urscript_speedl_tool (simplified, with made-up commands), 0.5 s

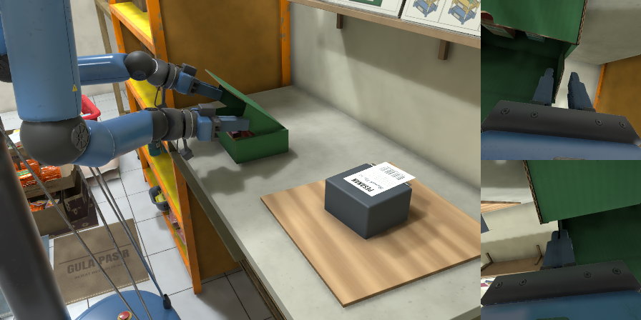R -21 430 958, 93 19 32, -33 -2 95, 2. L -99 414 1147, 81 49 31, -37 3 93, 28. Base. Camera 1401, -3 48 87, 100 6 0

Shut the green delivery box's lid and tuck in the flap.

right: speedl(in_tool([0.000, 0.000, 0.000, 0.00, 0.00, 0.00]), a=5)
right: rq_move(255)
left: speedl(in_tool([-0.062, 0.089, -0.089, 0.13, 0.12, 0.50]), a=5)
left: rq_move(180)
set_base([0.000, 0.000, 0.000])
